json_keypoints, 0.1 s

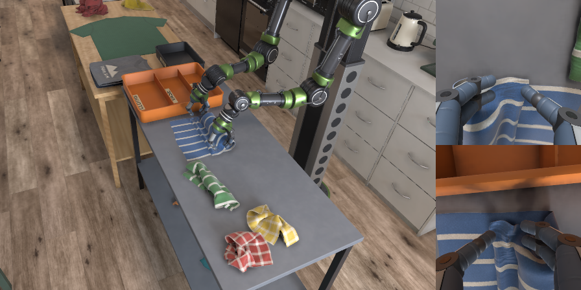R 588 -120 52, 0 -21 -98, -100 -1 0, 34, tips 0 -26 146, 12 25 146, -12 25 147. L 586 152 51, 0 0 -100, 100 2 0, 34, tips 0 26 146, 12 -25 146, -12 -25 147. Base. Camera 1146 1202 1083, -35 -67 -65, -91 42 5
{"right": {"points": [587.4, -94.8, 169.1, 614.7, -119.5, 51.7, 560.8, -120.2, 51.7], "thumb": [0.0, -26.0, 145.7], "index": [11.5, 24.7, 146.5], "middle": [-11.5, 25.4, 146.7]}, "left": {"points": [585.8, 152.6, 171.1, 612.9, 153.2, 51.1, 559.0, 151.8, 51.0], "thumb": [0.0, 26.0, 145.6], "index": [11.5, -25.2, 146.4], "middle": [-11.5, -24.9, 146.5]}, "base": [0.0, 0.0, 0.000]}

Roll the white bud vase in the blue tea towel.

{"right": {"points": [586.4, -94.8, 173.3, 614.0, -119.1, 55.9, 559.4, -119.7, 55.8], "index": [11.5, 24.2, 146.3], "middle": [-11.5, 25.8, 146.7]}, "left": {"points": [586.3, 153.6, 174.3, 613.4, 154.2, 54.3, 559.6, 152.7, 54.3], "thumb": [0.0, 25.4, 145.9], "index": [11.5, -25.3, 146.4], "middle": [-11.5, -24.3, 146.7]}, "base": [0.0, 0.1, 0.000]}
